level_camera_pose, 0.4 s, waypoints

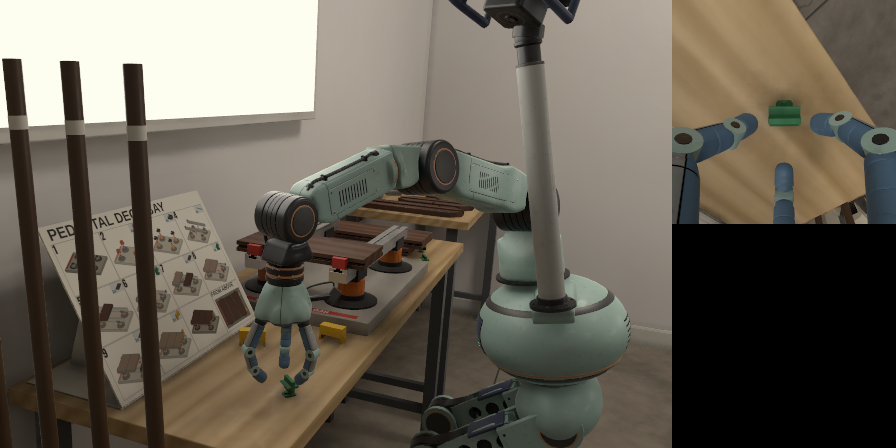R -66 452 927, 0 100 -1, -3 -1 -100, 52, tips 0 -34 147, 30 17 147, -29 17 147. Base. Camera 499, 1 22 98, 100 -5 0
R484613482500600499497499400052t500500500i500500500m500500500 B500500500

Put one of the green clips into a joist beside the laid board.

R484618482500600499497499400052i499500500m499500500
